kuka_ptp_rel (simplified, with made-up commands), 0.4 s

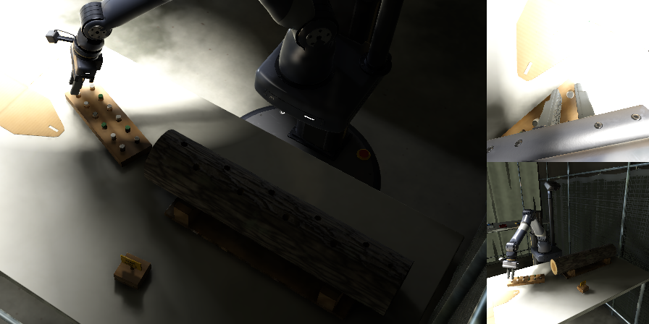R joints 44 47 69 1 43 -1, 501 -426 65, 25 -24 -94, -69 -72 0, 24. Torso joints 429. Base. Camera 1346 561 1519, -50 -28 -82, -55 84 5

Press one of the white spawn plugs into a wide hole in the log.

PTP_REL {A1 0.00, A2 1.30, A3 1.31, A4 0.03, A5 -2.62, A6 -0.04}
